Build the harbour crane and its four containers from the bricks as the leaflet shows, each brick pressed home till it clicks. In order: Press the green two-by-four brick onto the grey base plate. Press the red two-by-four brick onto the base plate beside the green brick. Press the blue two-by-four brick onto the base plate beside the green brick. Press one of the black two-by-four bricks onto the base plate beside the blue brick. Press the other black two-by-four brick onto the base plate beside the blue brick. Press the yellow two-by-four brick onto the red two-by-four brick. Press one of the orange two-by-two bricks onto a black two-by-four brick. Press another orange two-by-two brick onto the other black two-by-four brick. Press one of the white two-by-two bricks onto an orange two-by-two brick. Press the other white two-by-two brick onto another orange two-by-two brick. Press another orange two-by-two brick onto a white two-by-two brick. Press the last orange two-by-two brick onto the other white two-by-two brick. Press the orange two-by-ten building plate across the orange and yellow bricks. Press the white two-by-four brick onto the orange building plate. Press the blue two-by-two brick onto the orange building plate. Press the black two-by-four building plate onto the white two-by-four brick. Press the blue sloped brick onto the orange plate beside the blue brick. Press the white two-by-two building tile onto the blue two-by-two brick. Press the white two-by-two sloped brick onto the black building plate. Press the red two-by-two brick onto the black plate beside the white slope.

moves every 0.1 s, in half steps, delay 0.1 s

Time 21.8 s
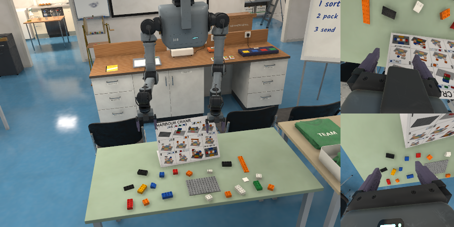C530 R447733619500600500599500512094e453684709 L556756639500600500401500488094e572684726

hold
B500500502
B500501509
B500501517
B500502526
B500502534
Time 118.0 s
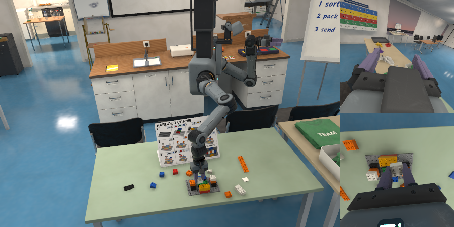C530 R520788560500600499403500476030e568690609 L687645745591498458458497409094e650734789

R466526536500514500500
R481530519500508500500
R493518507
R498506503
hold
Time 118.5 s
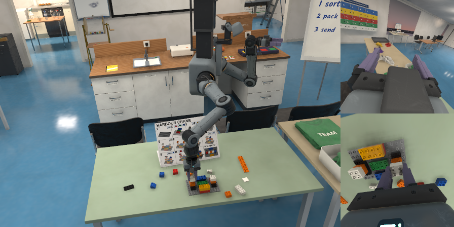C530 R513794569500600500401500488030e566692608 L687645746591498458458497409094e650734788

hold
R501506498
R499512497
R498514499
R500512500
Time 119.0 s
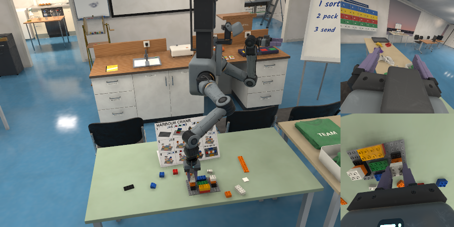C530 R513795569500600500401500488030e566693608 L687645745591498458458497409094e650734788

R502510501
R502510501
R501512503
R501518506
hold
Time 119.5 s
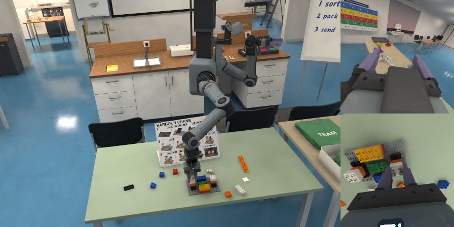C530 R513797569500600500401500488030e565694608 L687645745591498458458497409094e650734788

hold
hold
R501506503500500500510
R500500500500500500507
hold
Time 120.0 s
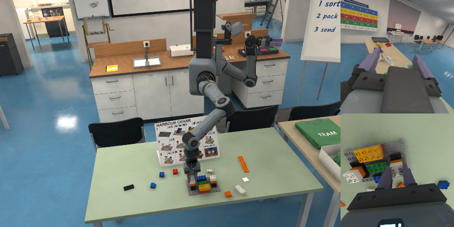C530 R513798569500600500401500488030e565694608 L687646745591498458458497409094e650734789

hold
hold
R500494500
R500474500
R499456506500496500506
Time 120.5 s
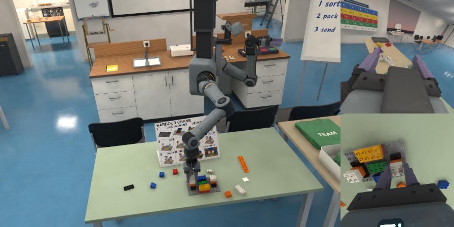C530 R513797569500600500401500488037e565694608 L687645745591498458458497409094e650734788

R495460535500474500500
R493478569500450500500e531486510
R491502591500436500500e531498510
R489520594500434500500
R489536583502440501500
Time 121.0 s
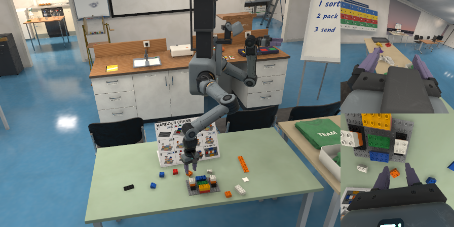C530 R511791585500600499413500451043e572691610 L687646745591498458458497409094e650734789

R493544564502452501500
R496544540500470500500
R499538521500486500500
R500522507
R500506500500498500500
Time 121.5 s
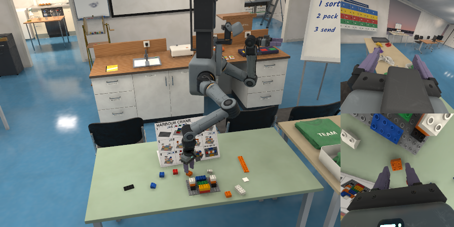C530 R510802598500600499433499426043e574698611 L687645746591498458458497409094e650734788

hold
R500500500
R500504500
R501516503
R501530503
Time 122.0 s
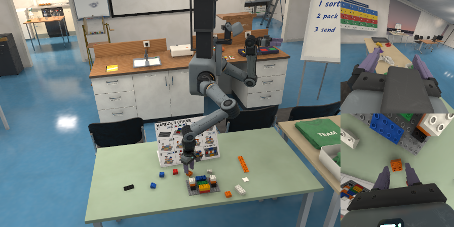C530 R509803598500600499433499426043e573699611 L687645745591498458458497409094e650734788

R500532500
R500524500500500500460
R500514500502500501460
R500506500502500501460
R500502500500500500460
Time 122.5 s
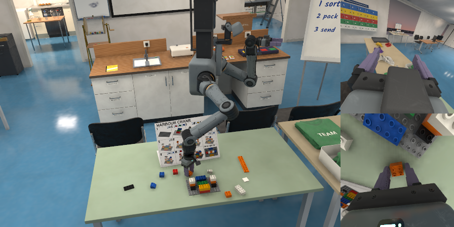C530 R510809598500600500433500426034e572701610 L687645745591498458458497409094e650734788

hold
hold
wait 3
R502476497500502500500
R501450491500506500500
R503434472501520498500
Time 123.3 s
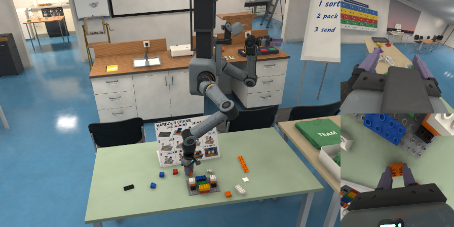C530 R510807598499600500433499426030e572700611 L687645746591498458458497409094e650734788

R506428452501534498500
R507432431500548500500
R508444418500558500500
R508464415500560500500
R508480423498556499500
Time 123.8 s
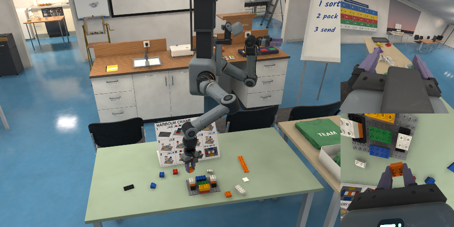C530 R511789583500600500411500455030e572690610 L687645745591498458458497409094e650734788

R505500442497542501500
R504516463499528502500
R503516483500514500500
hold
hold
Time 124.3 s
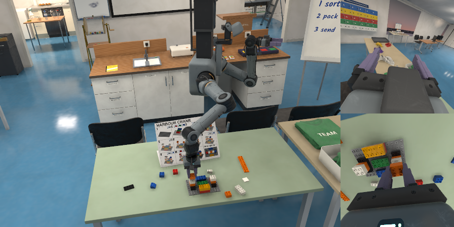C530 R513789569500600500401500488030e566688609 L687645745591498458458497409094e650734788

hold
R500506500
R500512500
R499514502
R500512500
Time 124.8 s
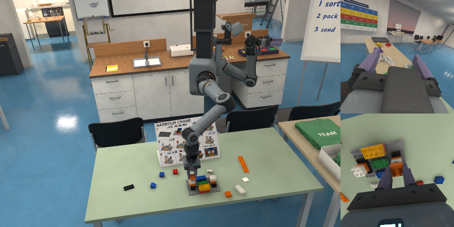C530 R513791569500600500401500488030e566688609 L687645745591498458458497409094e650734788

R500512500
R501510503
R501512506
R501518506
R501516506
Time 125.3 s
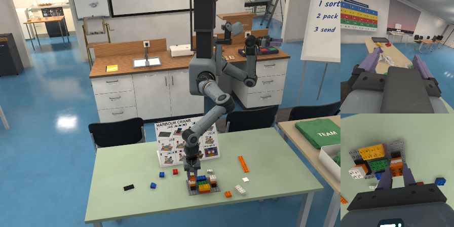C530 R513793569500600500401500488030e565689608 L687645745591498458458497409094e650734788

hold
hold
R501506503500500500510
R500502500500500500507
R500500500
hold
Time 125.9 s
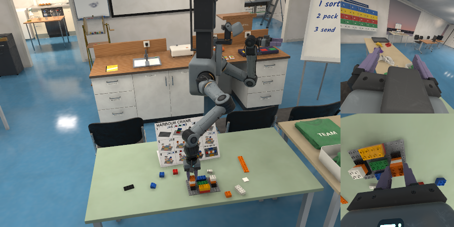C530 R513793569500600500401500488040e565689608 L687645746591498458458497409094e650734788

hold
R500496500
R500474500
R507452497500500500506
R537454485500498500500
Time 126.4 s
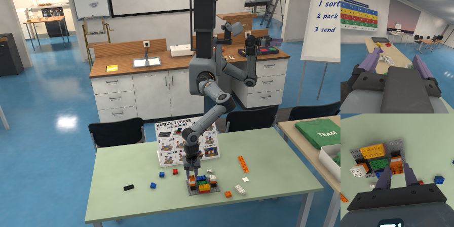C530 R513789569500600500401500488037e566688609 L687645746591498458458497409094e650734788

R568468474
R589488466500496500500
R598506464
R600518463500496500500
R599526462500496500500
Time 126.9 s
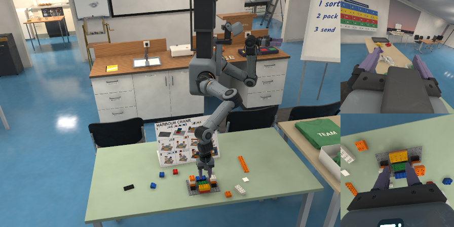C530 R534785561500600500401500485043e576684612 L687645745591498458458497409094e650734788

R596534463500496500500
R592538465
R583544469500498500500
R568548474498496499500
R543544484
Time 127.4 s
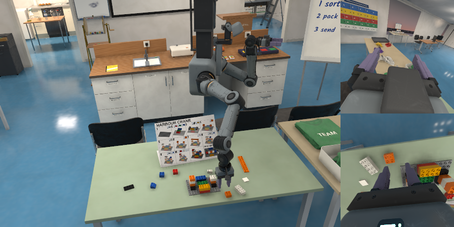C530 R559795551499600500402499482043e580689614 L687645745591498458458497409094e650734788

R522538490
R508522495
R501506498
hold
hold
R500516500
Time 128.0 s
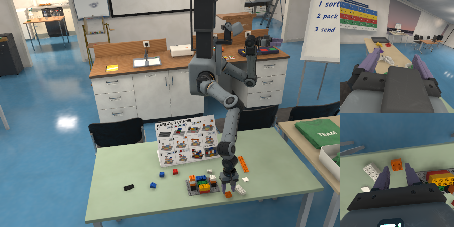C530 R564802549500600499402500481043e579694613 L687645745591498458458497409094e650734788

R500532500
R499532502
R500524500500500500460
R501514498500500500460
R501506498500500500460
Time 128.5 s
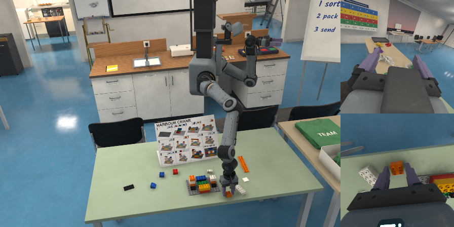C530 R564808550500600500402500481043e577699612 L687645746591498458458497409094e650734788

R500502500501500498460
hold
R501502503500500500500
R502502501
hold
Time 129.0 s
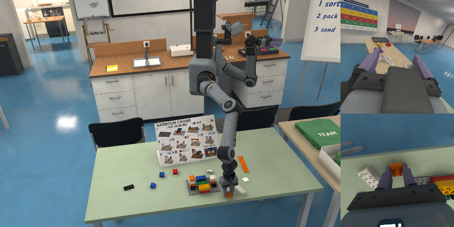C530 R564809549500600500402500481030e577699612 L687645745591498458458497409094e650734788

hold
R498476503
R494450510
R482432522500502500500
R468426537502504501500
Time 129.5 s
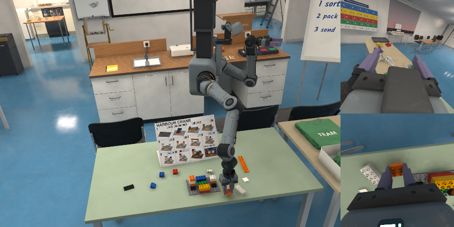C530 R563803550500600499402500481030e579695613 L687645746591498458458497409094e650734788

R454434556502504501500
R443446568502506501500
R442464570502506501500
R446482565502504501500
R459502547500504500500
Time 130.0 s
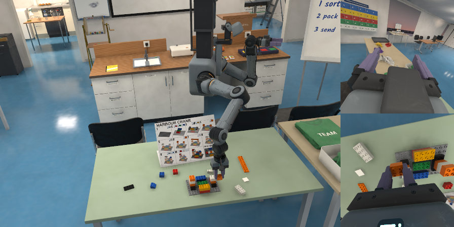C530 R551787565500600500401500486030e588682619 L687645745591498458458497409094e650734788

R475516529
R489516514
R497506505
hold
hold
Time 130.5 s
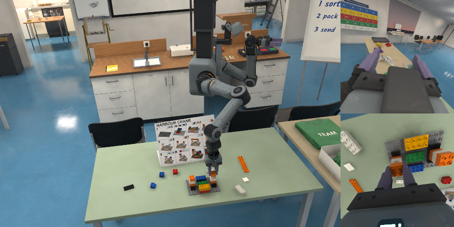C530 R544789573500600500401500488030e589683620 L687645745591498458458497409094e650734788

R500506500
R500514500
R500514500
R500512500
R500510500
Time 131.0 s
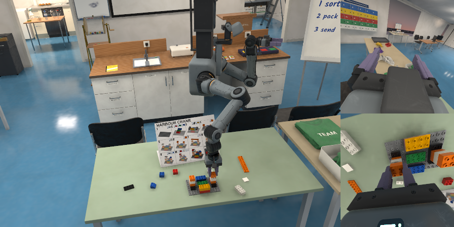C530 R544791573500600500401500488030e589685619 L687645745591498458458497409094e650734788

R499510502
R501514503
R501518506
hold
R501514506
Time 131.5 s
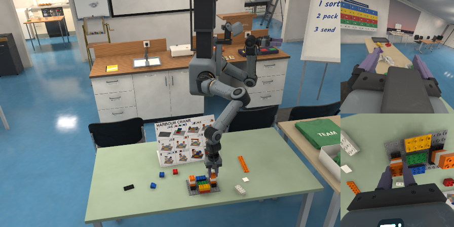C530 R544793573500600499401500488030e589686619 L687645745591498458458497409094e650734788

hold
hold
R501508503500500500510
R500502500500500500507
R500500500
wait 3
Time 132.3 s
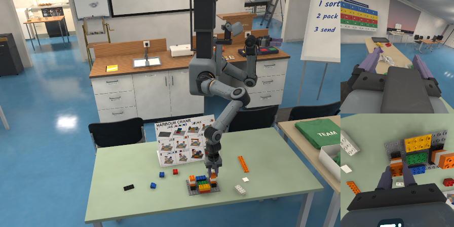C530 R544793573500600499401500488030e589686619 L687645745591498458458497409094e650734788

hold
hold
hold
R500496500
R500476500
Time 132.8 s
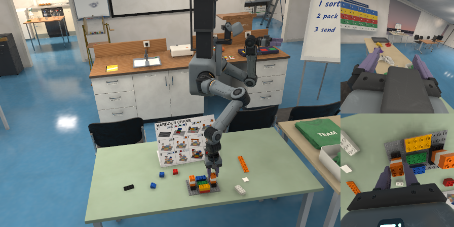C530 R544793573500600499401500488037e589686619 L687645745591498458458497409094e650734788

R505456503500500500506
R526450519
R550456538502502501500
R566474553
R576492559501502498500
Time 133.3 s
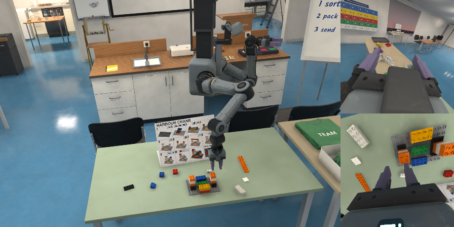C530 R552782579500600500401500489041e596679625 L687645745591498458458497409094e650734788

R580504561501504498500
R580512561
R580518564
R579520563502502501500
R578524560
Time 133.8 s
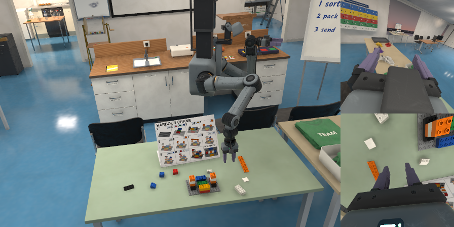C530 R574784596500600500400500491043e612676643 L687645745591498458458497409094e650734789

R576530559500502500500
R575536558
R571542556500502500500e527510559
R562546548500502500500
R551548539500502500500
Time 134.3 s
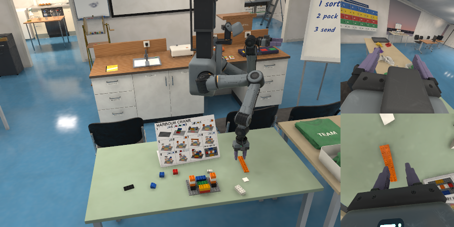C530 R595794612500600500400500493043e622678661 L687645746591498458458497409094e650734788

R534546526
R516538512
R507520504
hold
hold
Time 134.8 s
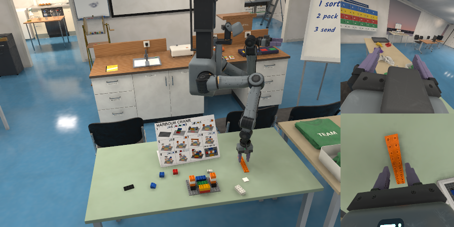C530 R601803617500600500400500493043e625684667 L687645745591498458458497409094e650734788

R500500500
R500502500
R498516499
R498530499e502532497
R500532500e506540509
R502524501500500500460e505534510
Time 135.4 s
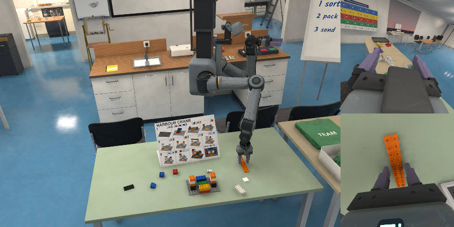C530 R601808617500600500400500493043e625687666 L687645745591498458458497409094e650734788

R500514500500500500460
R498506499500500500460
R500504500
R500502500500502500468
hold
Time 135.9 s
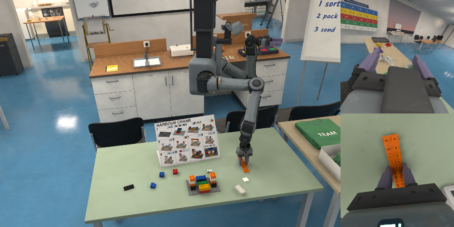C530 R601810617500600500400500494031e625692667 L687645745591498458458497409094e650734789

R500502500500500500500
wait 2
R494480499500496500500
R484456492500490500500
R465446476500478500500
R447446465500466500500
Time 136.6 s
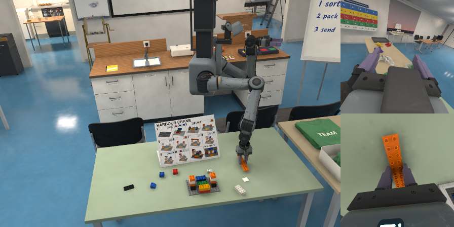C530 R599806616500600500400500490031e625689667 L687645746591498458458497409094e650734789

R432448458500456500500
R425452454500452500500
R422458452500450500500
R421462449500448500500
R421466449502448501500
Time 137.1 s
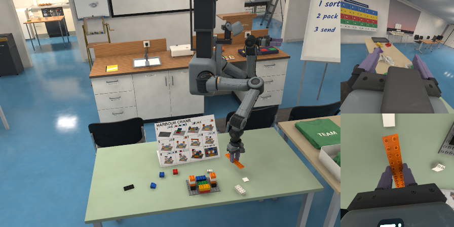C530 R581792604500600499413500451031e621687655 L687645745591498458458497410094e650734789

R418468449502448501500e457498429
R417472448500446500500e448478425
R418474447500446500500e435466422
R418476447500446500500e432472427
R415482447500444500500e431480433
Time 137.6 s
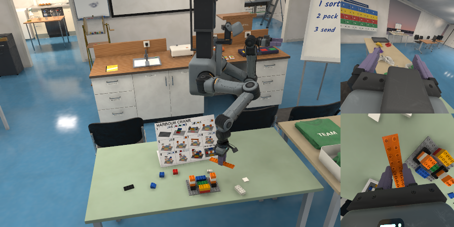C530 R558783590500600500448500415031e607684635 L687645745591498458458497410094e650734789

R415488447500444500500e427488439
R418492447498446499500e429504444
R425502451498450499500e433514452
R434514459499458502500e434504459
R456524473499472502500e451504472
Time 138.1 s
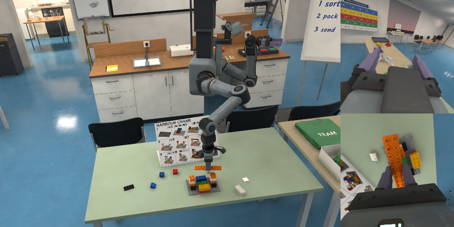C530 R535781575500600500497500400031e587683618 L687645745591498458458497410094e650734788

R476528485500484500500e468510483
R491520495500492500500e490512494
hold
hold
hold
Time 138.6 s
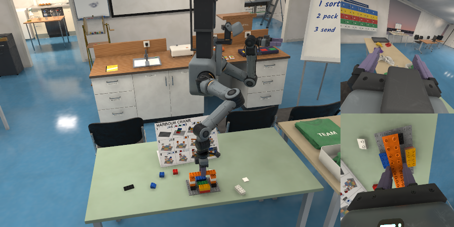C530 R529786571500600500512500401031e580684614 L687645746591498458458497409094e650734788

R498506499
R498514499
R500514500
R501512498
R501508498500498500500
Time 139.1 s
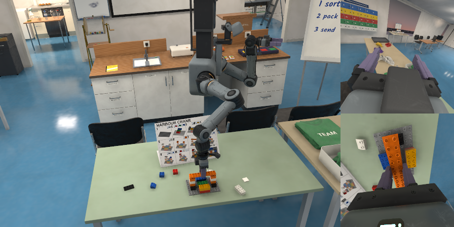C530 R529788571500600500512500401031e579685614 L687645745591498458458497409094e650734788

R500504500
R499504502
R500504504
R499506506
hold
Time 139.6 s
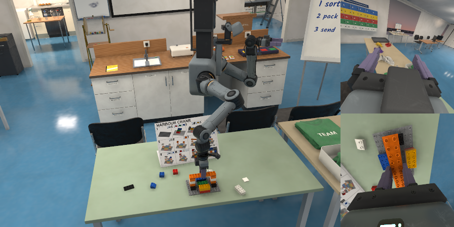C530 R529789571500600500513500401031e579686613 L687645745591498458458497409094e650734789

R500508504
R501514506
R500520507
R502526508
R502524508
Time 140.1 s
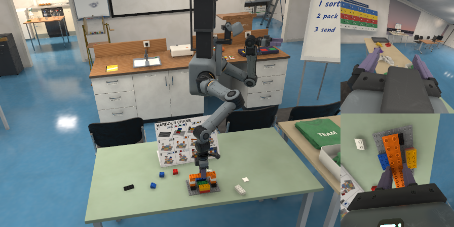C530 R529789571500600500513500401031e579686614 L687645745591498458458497409094e650734789

hold
hold
R500512504502500501510
R499502502502500501507
R500500500
R500500500
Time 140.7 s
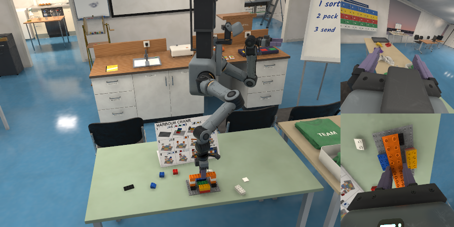C530 R529790571500600500513500401031e579687613 L687646745591498458458497409094e650734789

R500500500500500500500
R500496500
R501478498500502500500
R508458498500506500506
R536458492500522500500
